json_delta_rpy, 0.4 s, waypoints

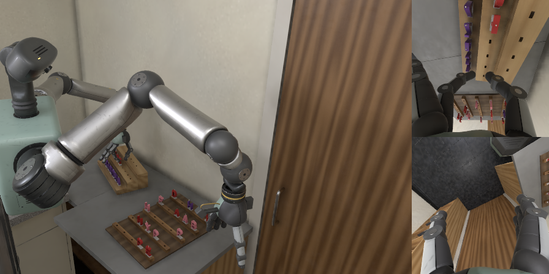R 501 -451 1298, 0 0 -100, 0 100 0, 126, tips 0 -75 145, 23 74 147, 0 74 147, -23 74 147. L 430 561 1005, -2 -16 -99, 99 15 -5, 18, tips 0 19 145, 23 -101 130, 0 -17 147, -23 -102 129. Base. Camera 101 -1130 2006, 38 81 -45, 92 -40 5

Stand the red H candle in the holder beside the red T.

{"right": {"position": {"x": 0.5, "y": 0.1, "z": -0.3}, "rotation": {"roll": 0.1, "pitch": 0.0, "yaw": 0.0}}, "left": {"position": {"x": -4.7, "y": -145.1, "z": -8.8}, "rotation": {"roll": 3.5, "pitch": 1.1, "yaw": 3.9}, "thumb": {"thumb_x": 0.0, "thumb_y": -0.2, "thumb_z": -0.1}, "index": {"index_x": 0.0, "index_y": -0.6, "index_z": -0.5}, "middle": {"middle_x": 0.0, "middle_y": 0.1, "middle_z": 0.0}, "ring": {"ring_x": 0.0, "ring_y": -0.1, "ring_z": -0.1}}, "base": {"forward": 0.2, "left": 0.2, "turn_left": 0.0}}
